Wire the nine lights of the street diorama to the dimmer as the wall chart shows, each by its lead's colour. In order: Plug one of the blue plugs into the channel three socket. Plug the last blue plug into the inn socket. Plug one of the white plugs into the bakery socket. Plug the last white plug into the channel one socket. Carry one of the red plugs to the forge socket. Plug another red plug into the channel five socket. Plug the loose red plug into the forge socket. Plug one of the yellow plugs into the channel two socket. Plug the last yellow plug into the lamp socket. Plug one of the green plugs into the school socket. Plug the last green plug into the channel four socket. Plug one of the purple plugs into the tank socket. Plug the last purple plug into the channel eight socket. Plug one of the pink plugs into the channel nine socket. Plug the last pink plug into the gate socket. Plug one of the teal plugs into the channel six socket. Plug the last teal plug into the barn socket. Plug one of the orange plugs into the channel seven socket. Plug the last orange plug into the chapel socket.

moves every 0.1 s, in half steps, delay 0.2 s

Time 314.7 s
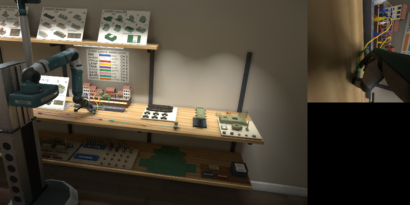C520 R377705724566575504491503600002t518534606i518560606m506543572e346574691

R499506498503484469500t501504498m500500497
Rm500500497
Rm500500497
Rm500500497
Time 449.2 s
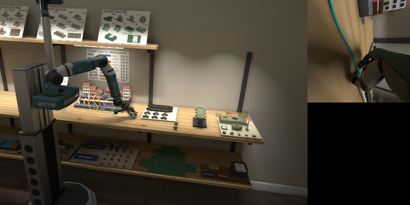C520 R467704708564575484520503598001t517535607i518559608m507544574e405579669

Rt501505497i501496498m500500497
R499504498499498498500m500500497
R499504496496488478500m500500497
R497506497494478460500i500495498m500500497
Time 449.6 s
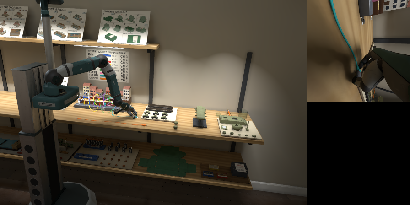C520 R467705708565575485520503598001t518535605i519559607m507544571e405579669

R497504499494484468500m500500497
R499504498m500500497
hold
Rm500500497
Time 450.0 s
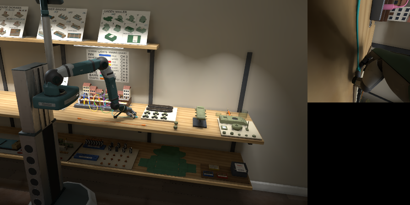C520 R467704708580560490510503599001t518535605i518559607m507544568e405584670

Rt501506497i501494497m500500497
Rt501512494i502489494m500501498
R501500497t502517491i503484491m500501498
R501488497
R502470499i503484490
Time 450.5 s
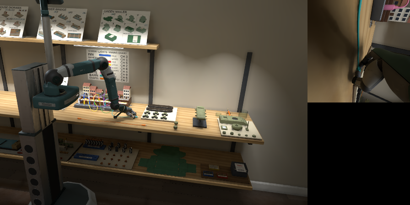C520 R467704708580560490510503599001t518535605i518559607m507544564e405584670

R500442500t502514493i502487492m500500499
R498422501501500502500t501509495i501490494m500501498
R494408513507504508500t501508496i500491495
R489404528518510515500i501492495
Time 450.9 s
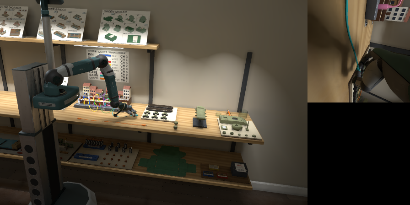C520 R467693708579560490510503599001t518536606i519558608m507545563e403574669

R481422547531516527500t501509495i501491494
R472446564541522536500t501511494i502489493m500499501
R467464572545524541500t502513493i503487493
R465470573543526542500t502515491i503486491
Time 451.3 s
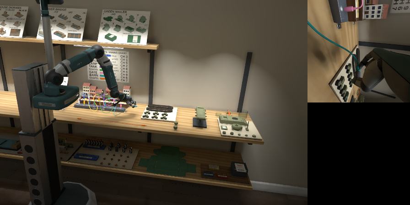C520 R463678716569572495520488597001t518535606i518558607m507546562e396560668

R461474572543526542500t502517490i503484490
R456476572544526543500i504484489
R456478570542526544500t502518490i503483489
R453478569540526545500
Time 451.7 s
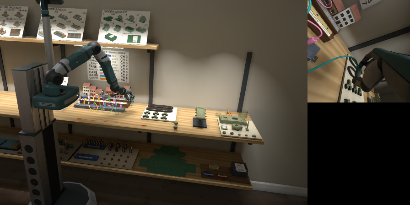C520 R455673731544589510544468584001t518535606i519558608m507545563e391556671

R450480568538526545500
R448484566539526547500
R443486566539526547500
R441488565537526548500
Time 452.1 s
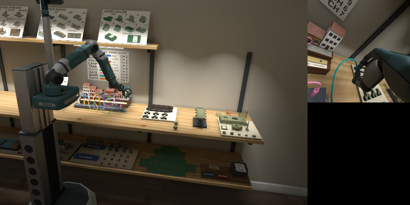C520 R442668748514593534573467560001t518536607i519558608m507545563e386555675

R438492564535526549500
R436502564533524549500
R440530563529520543500
R449558557521516535500
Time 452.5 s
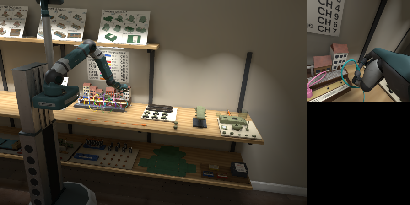C520 R431667761494584554590481540001t518536607i519558608m507545563e381557680

R469576542514508520500
R486580525
R495568508
R500548500
